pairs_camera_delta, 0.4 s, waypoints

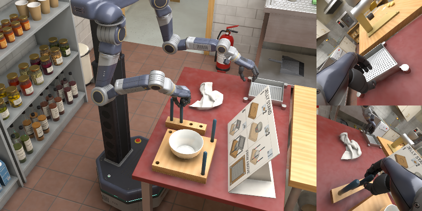R 110 -7 1649, 11 73 68, 89 -38 26, 7, tips 15 35 124, 23 60 125, 6 55 125, -10 40 63, -21 39 57. L 500 -145 1921, 25 79 55, -92 1 40, 32, tips 15 -23 124, 21 -71 125, 5 -70 125, -12 -71 121, -28 -73 109. Base. Camera 1205, 0 -77 -64

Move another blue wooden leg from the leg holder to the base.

R: position x=-1 y=-50 z=-44 rotation rx=-0.3 ry=+0.1 rz=+0.2 grip=-7 thumb thumb_x=+1 thumb_y=+15 thumb_z=-6 index index_x=-1 index_y=-10 index_z=-3 middle middle_x=-1 middle_y=-8 middle_z=-4 ring ring_x=+0 ring_y=+0 ring_z=-4 little little_x=+1 little_y=+0 little_z=-3 | L: position x=+0 y=+0 z=+0 grip=-1 thumb thumb_x=+0 thumb_y=+0 thumb_z=+0 index index_x=+0 index_y=+0 index_z=+0 ring ring_x=+0 ring_y=+0 ring_z=+0 little little_x=+0 little_y=+1 little_z=+0 | base forward=+0 left=+0 turn_left=+0.0
